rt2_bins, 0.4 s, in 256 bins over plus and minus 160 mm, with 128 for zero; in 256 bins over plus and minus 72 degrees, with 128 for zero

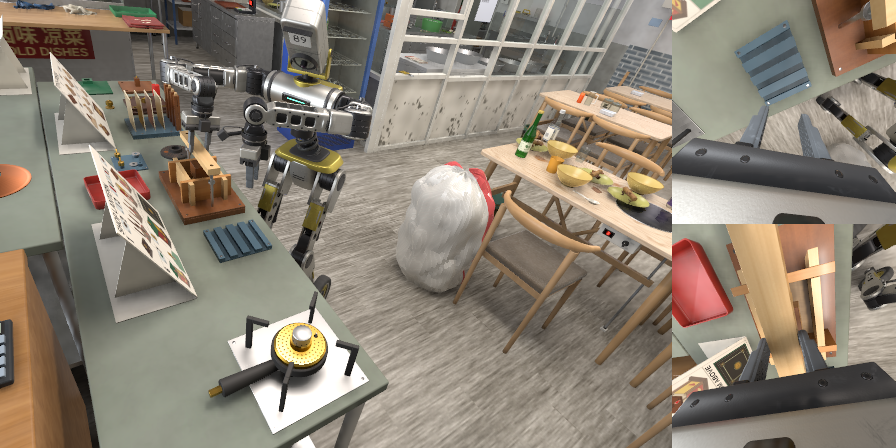R 418 -185 988, 10 -6 -99, -86 50 -12, 40. L 516 101 1019, 1 0 -100, -94 -34 0, 42. Base. Camera 1343 666 1603, -77 -26 -58, -42 89 16

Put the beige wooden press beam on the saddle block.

0 128 128 124 128 128 128 184 128 128 128 128 128 128 157 128 128 128
